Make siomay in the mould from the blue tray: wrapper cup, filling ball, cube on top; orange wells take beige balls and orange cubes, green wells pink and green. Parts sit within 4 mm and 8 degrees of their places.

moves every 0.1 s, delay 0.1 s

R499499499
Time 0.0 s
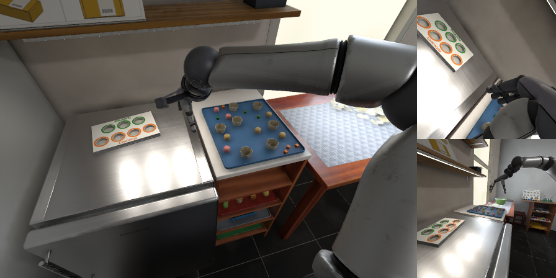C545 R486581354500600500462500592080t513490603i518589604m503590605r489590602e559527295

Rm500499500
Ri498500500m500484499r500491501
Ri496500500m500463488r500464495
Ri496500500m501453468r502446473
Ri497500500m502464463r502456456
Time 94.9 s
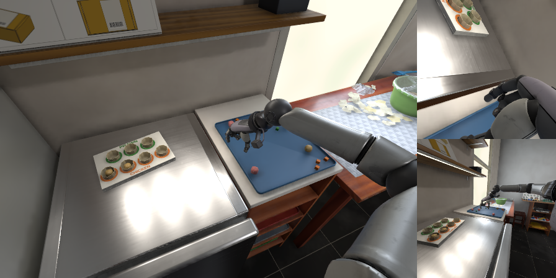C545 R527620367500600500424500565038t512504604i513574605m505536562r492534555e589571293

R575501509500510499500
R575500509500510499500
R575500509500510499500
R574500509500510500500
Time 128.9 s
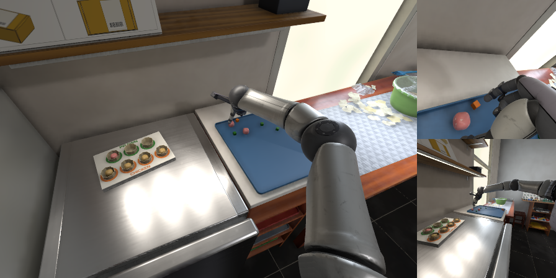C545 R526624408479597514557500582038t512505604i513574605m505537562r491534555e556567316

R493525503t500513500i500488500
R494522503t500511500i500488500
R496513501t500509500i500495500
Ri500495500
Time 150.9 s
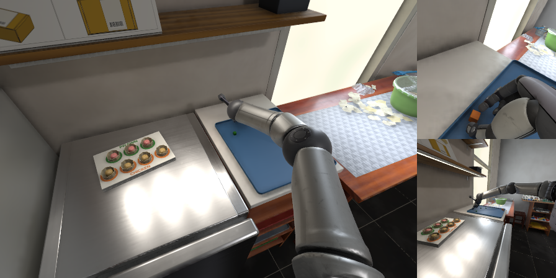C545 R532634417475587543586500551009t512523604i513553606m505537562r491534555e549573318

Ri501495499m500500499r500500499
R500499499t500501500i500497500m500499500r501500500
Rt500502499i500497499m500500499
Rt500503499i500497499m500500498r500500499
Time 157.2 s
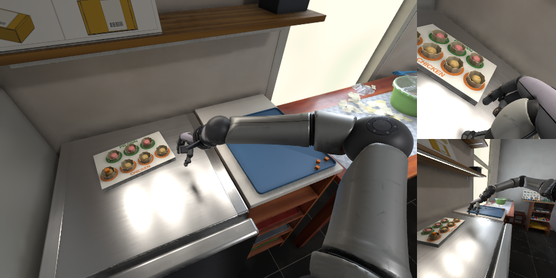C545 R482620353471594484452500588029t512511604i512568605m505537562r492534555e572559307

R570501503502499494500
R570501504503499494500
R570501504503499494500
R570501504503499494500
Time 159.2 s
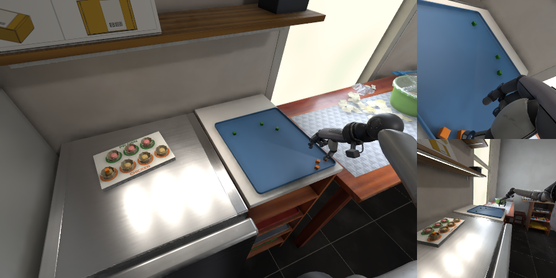C545 R594624361499600500447500585029t512511604i512568605m505537562r492534555e600586270

hold
R501500500
hold
hold
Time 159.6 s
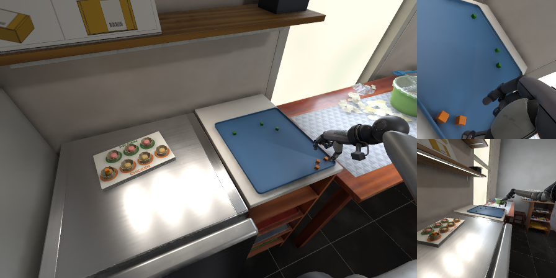C545 R597625361500600500448500585029t512511604i512568605m505537562r492534555e600586270

R498512499t500505500i500496500
R498523498t500513500i500488500
R498527497i500488500
R498522498t500511500i501487500
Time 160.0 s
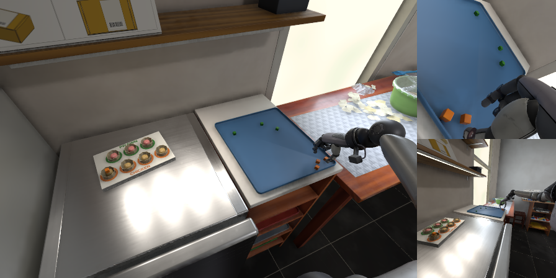C545 R597631361500600500448500585015t512520604i512558606m505537562r492534555e600587269

R499513499t500509500i500494500
R499507499t500503500i501494500
Rt500503500
Rt500502499i500495499
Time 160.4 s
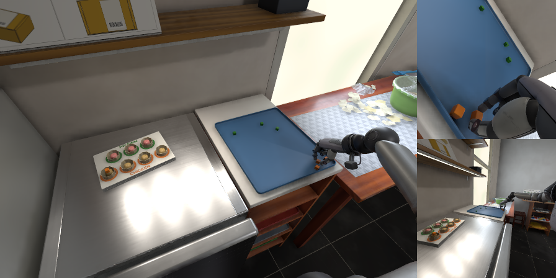C545 R596634361500600500448500585004t513527605i513551606m505537562r492534555e600588269

Rt500503499i500495499m500500498r500500499
Rt500504499m500500497r500500498
hold
R499499500m500500498r500500498
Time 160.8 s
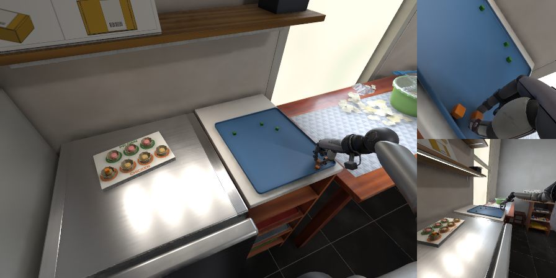C545 R596635361500600500448500585003t513527604i513549606m505537560r492534554e600588269

hold
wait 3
R498500500
hold
R498500501
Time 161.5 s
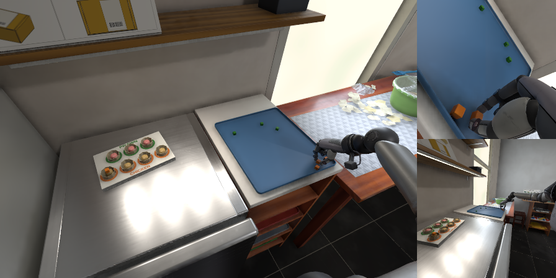C545 R596634361500600500448500585003t513527604i513549606m505537559r492534552e600588269

hold
hold
hold
R499488499
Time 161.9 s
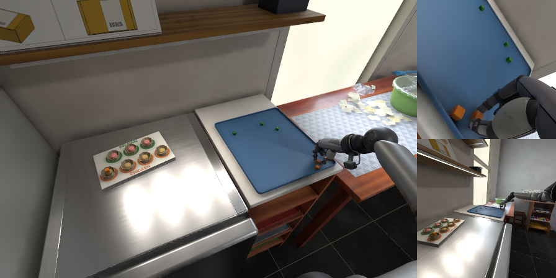C545 R596635361500600500448500585003t513527604i513549606m505537559r492534552e600587269

R496476499
R486462499
R472456498500501500500
R455463498
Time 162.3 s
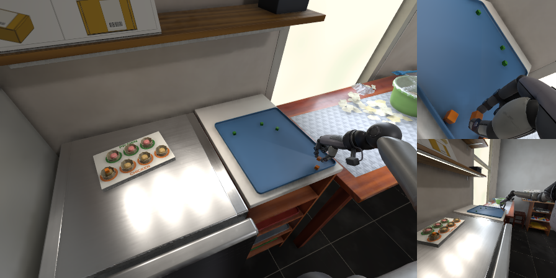C545 R594627361500600500448499585003t513527604i513549606m505537559r492534552e600587269

R442475497500502500500
R433486497500503500500
R429492497500503500500
R427496496
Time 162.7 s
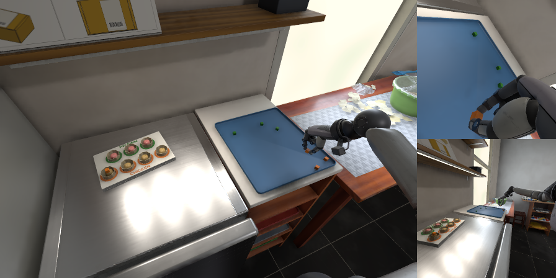C545 R576619360500600500450500587003t513527604i513549606m505537559r492534552e601585269

R426498496500502500500
R426499496500503500500
R426499496
R426498496500503501500
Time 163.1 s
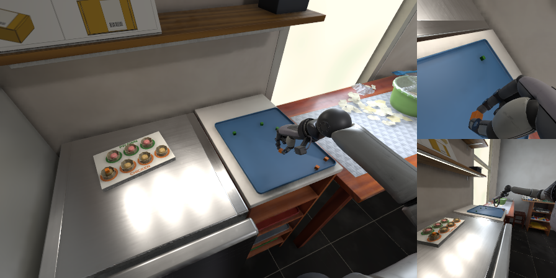C545 R556618360501600500452500588003t513527604i513549606m505537559r492534552e600582273

R427498496
R427498496500503501500
R427498496
R426499495500503501500
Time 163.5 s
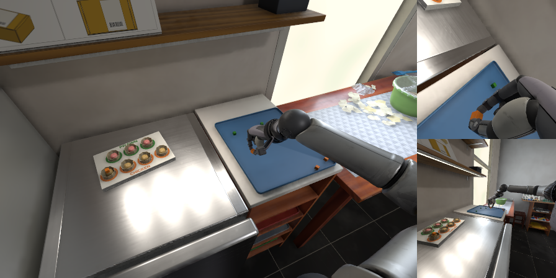C545 R530618359501600500455500589003t513527604i513549606m505537559r492534552e593571287

R426499495
R427499495500503500500
R427498496500503500500
R427498496500503500500
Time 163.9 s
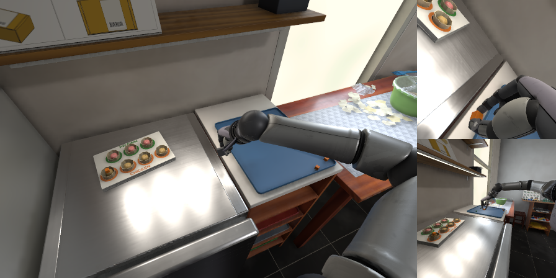C545 R510618358500600500457500590003t513527604i513549606m505537559r492534552e584563298

R426498496500503501500
R427498496
R427498495501502501500e436489526
R427498495501502500500e434494522
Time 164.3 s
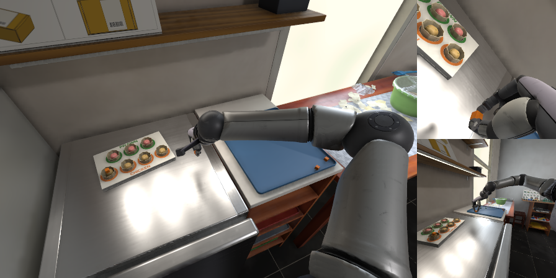C545 R487617357501600500460500592003t513527604i513549606m505537559r492534552e565555310

R426498495500503500500
R426498495500503501500
R427498495500503501500
R427499495e430505502
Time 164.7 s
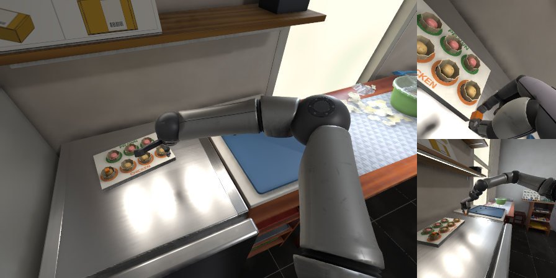C545 R464617356501600500463501593003t513527604i513549606m505537559r492534552e543553316

R428501495501502500500e430511498
R433511495501502500500
R442521495
R460528496500501501500
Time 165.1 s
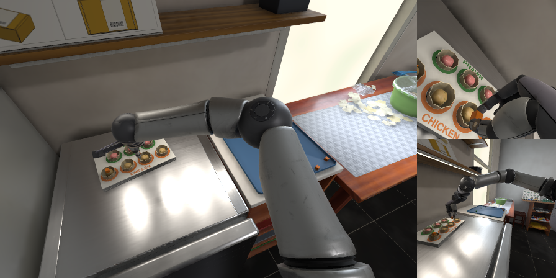C545 R441618355501600500465500594003t513527604i513549606m505537559r492534552e521555316

R478529497500501501500
R491521499
hold
hold
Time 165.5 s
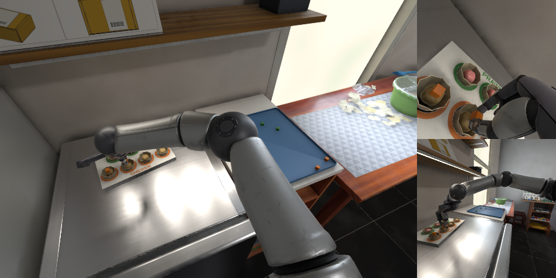C545 R431627354500600499466501594003t513527604i513549606m505537559r492534552e510561314

hold
hold
hold
hold
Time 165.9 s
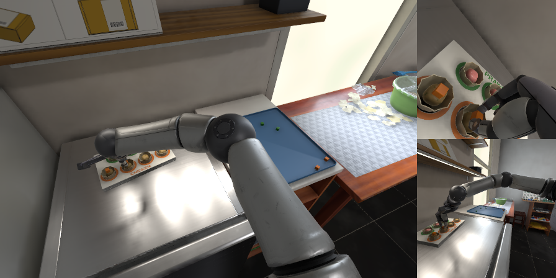C545 R431627354500600500466500594003t513527604i513549606m505537559r492534552e510562314

R501500498
hold
hold
R501500499t499503499i501496498r500500499
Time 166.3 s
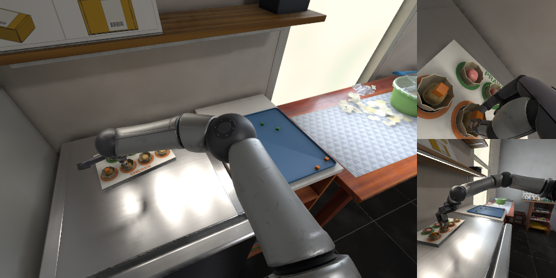C545 R431628354500600500466500594003t513527604i513549606m505537559r492534552e510562314

hold
hold
hold
R500500499t500502500i500497500
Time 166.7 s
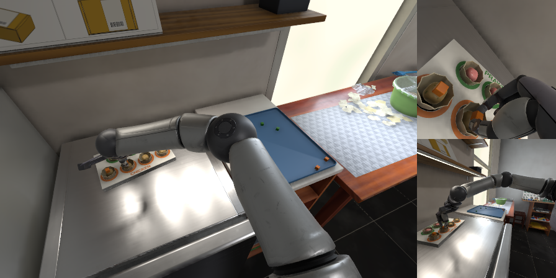C545 R431628354500600500466500594003t512527604i514549605m505537559r492534551e510562315

Rt500501500i500499500
Rt500499500i500501500
R500499499t500498500i500502500
R503489499t500496500i500504500
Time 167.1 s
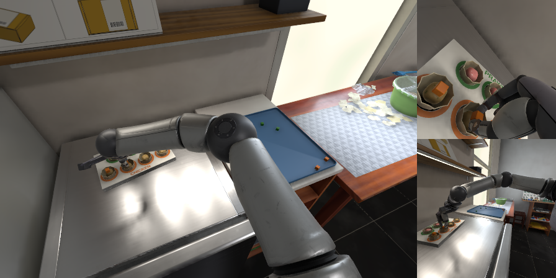C545 R431628354500600500466500594005t512526604i513550605m505537559r492534551e510562315

R509478499500501500500t500495500i500505500
R527473499501506500500t500488500i499513500m500500502r500500502e526482504
R547476500501511500500t500487500i499515500r500500503e540480506
R562484500500516500500t501490500m500500503r500500503e550481506
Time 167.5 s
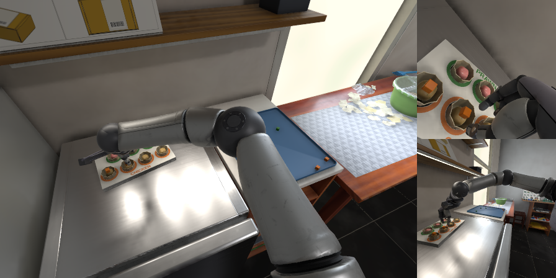C545 R436622354500600500469500595017t512518605i513559605m505537560r492534552e514558315

R571492500500518500500r500500502e554484504
R574497499500519500500e555486501
R575500499500519499500i500501500r500500501e556491499
R575500499499520499500e555494496
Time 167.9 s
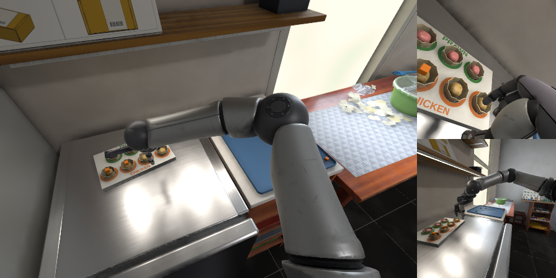C545 R458619354500600501488499599029t513511605i512567605m505537562r492534555e530553316

R575501499499520500500e555497493
R575501499500520500500e555499490
R574501499500520500500e554501487
R574501499500520499500e554504484
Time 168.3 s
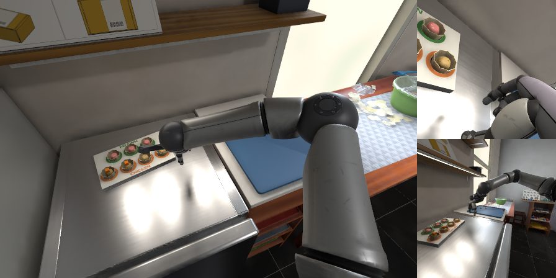C545 R482620355500600500510500599029t513510605i512568605m505537562r492534555e548551315

R574501499500520499500e553508481
R574501499500519499500
R574501498500519500500
R574501498499520500500
